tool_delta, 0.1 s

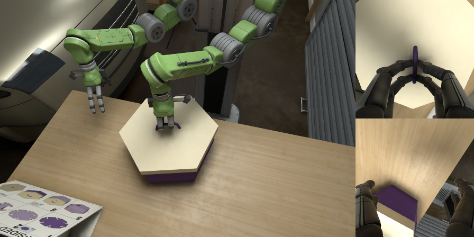R -368 700 583, 5 98 -20, -7 21 98, 126, tips 18 -88 138, 18 88 138, -18 88 138, -18 -88 138. L -81 667 421, 1 100 -7, 4 -7 -100, 3, tips 18 10 144, 18 -9 143, -18 -9 144, -18 9 144. Base. Camera 868, -5 83 55, 100 6 0

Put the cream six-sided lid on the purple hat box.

R500500500500500500500t500500500i500500500m500501501r500500500 L500504511507499500497t500471482i500539471m500540470r500460470 B500500500
